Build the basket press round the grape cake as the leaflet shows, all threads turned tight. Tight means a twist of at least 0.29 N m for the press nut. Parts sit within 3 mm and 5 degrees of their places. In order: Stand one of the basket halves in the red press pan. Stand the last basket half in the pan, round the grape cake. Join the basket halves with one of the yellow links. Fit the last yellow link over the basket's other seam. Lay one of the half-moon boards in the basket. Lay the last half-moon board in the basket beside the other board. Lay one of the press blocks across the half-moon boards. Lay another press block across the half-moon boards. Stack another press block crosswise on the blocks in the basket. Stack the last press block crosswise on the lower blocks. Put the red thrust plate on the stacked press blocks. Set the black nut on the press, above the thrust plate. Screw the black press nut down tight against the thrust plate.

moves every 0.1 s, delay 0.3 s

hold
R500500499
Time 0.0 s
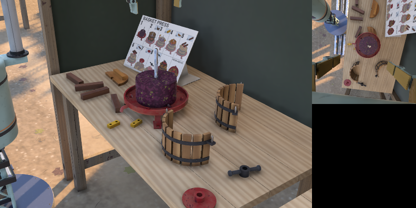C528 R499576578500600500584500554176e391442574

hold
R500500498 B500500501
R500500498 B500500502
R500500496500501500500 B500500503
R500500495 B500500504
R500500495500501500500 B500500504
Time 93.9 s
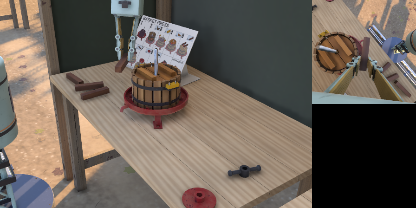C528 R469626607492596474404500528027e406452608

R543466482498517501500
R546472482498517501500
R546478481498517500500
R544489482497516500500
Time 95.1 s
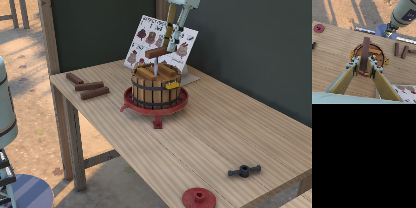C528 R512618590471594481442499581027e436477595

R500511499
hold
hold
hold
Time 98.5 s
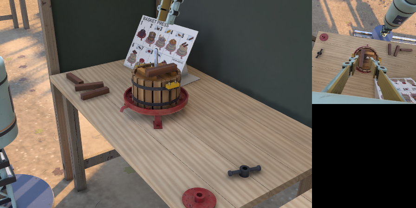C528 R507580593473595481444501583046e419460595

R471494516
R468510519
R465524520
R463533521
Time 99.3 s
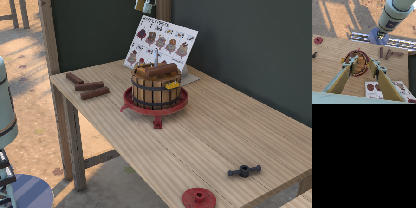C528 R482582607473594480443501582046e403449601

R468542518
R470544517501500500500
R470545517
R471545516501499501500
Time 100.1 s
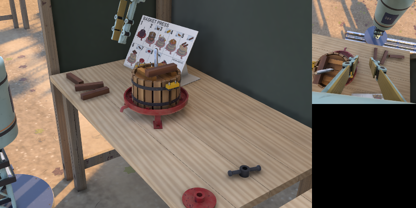C528 R457619622472594479441501581046e405453613

R474548515
R475548514
R476549513501499500500
R478548512
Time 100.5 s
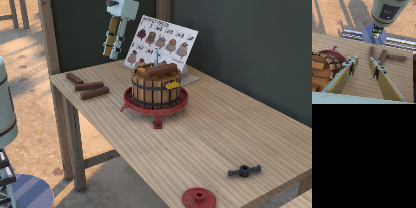C528 R446639628472594479441501581046e411460622

R480546512
R484541509
R490533506
R494522503
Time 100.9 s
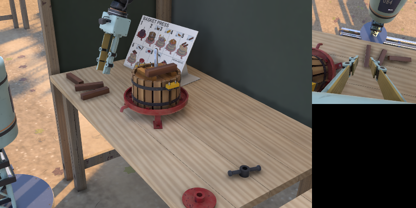C528 R436660633472594478440501580046e420471632

R497514501
R499507500
hold
R500500500
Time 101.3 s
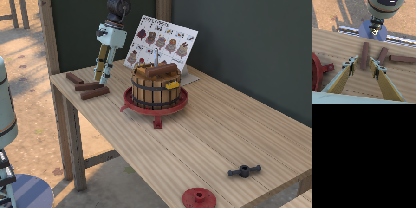C528 R433670635472594478440501580046e425479637

R500500500501500500500
hold
hold
hold
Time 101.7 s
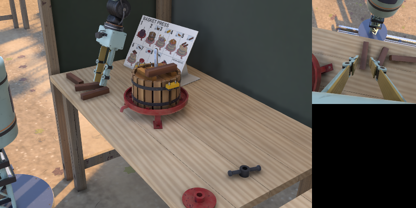C528 R433671635472594479441500580046e425479637

R501506501
R501513501
R501521501
R500524500
R500521500
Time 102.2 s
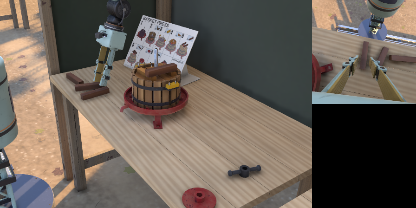C528 R433672635472594480441500580046e427481638

R499514500
R500506500
hold
hold
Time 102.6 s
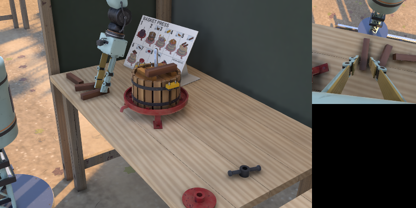C528 R434681635472594479441500580046e432488640

R499500500500500500460
R500500500500500500460
R500500500500500500460
R500500500500500500460
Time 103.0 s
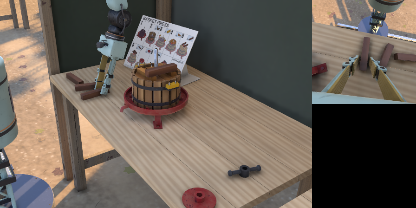C528 R434682635472594480441500580046e432488640

R500500500500500500468
hold
R500499500
R500492500
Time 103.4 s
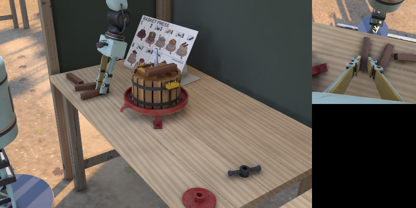C528 R434682635472594480441500580027e432488640

R501482499
R503468498
R506457498
R512451496500501500500
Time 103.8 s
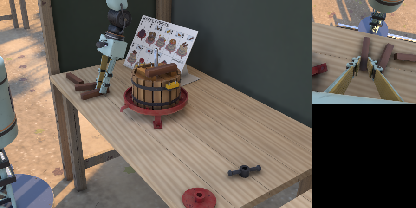C528 R434680635472594480440500580027e430485639

R519451493
R526453490499501501500
R530455488
R534459486498501501500
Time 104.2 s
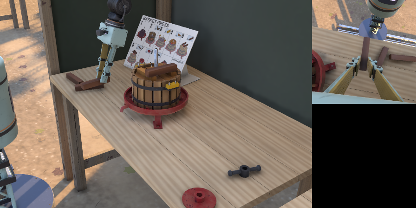C528 R437662634474595481441500581027e420471631

R538462485499501501500
R541465485499501501500
R543467484499501500500
R544471483
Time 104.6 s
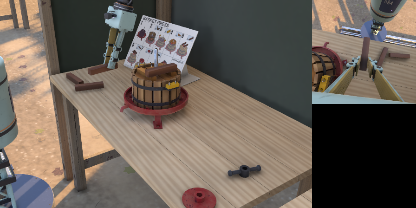C528 R449644629473594481442500582027e416463621

R545473482
R546475482499501500500
R548477481
R549481481498501499500
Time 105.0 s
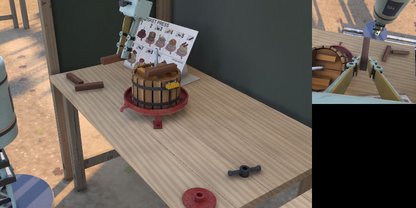C528 R467631622472594482443499582027e417462613

R548485481
R543495483
R537505486499500499500
R525515490
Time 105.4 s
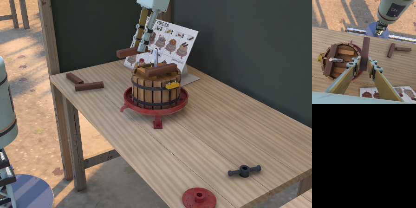C528 R486621614471594482445499583027e424467607

R515520494
R507518498
R503511500
R500505500500500499500
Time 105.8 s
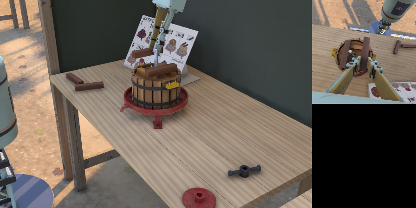C528 R499623609470594481445499584027e432474605

hold
hold
hold
R502503497
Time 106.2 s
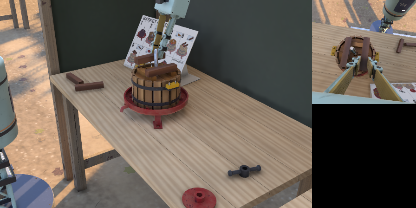C528 R500628609472594481445500583027e433475606

R504508494
R504512494
R502513496
R501510499
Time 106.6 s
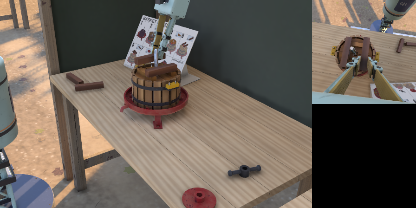C528 R500628608472594481445500584027e434476605

R500507500
hold
R500501500
hold
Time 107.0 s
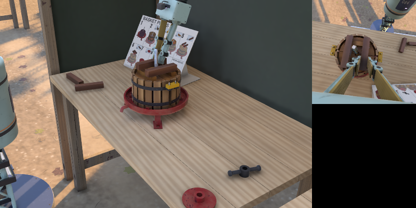C528 R501633607471594481445500584027e436479605

hold
R500501500500501500513
hold
hold
hold
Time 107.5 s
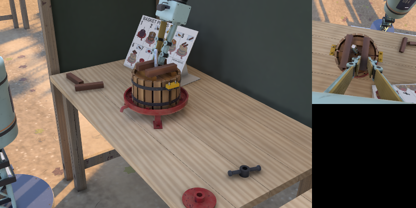C528 R501634607471594481445500584027e437479605

R500495500
R500486500
R498477501
R494474503
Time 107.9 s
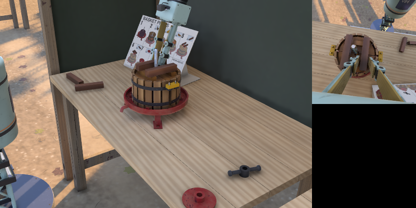C528 R501634607471594481446500584040e437479605

R484480509500500500506
R471491517500502500500
R460502524500503500500
R454511527500504501500
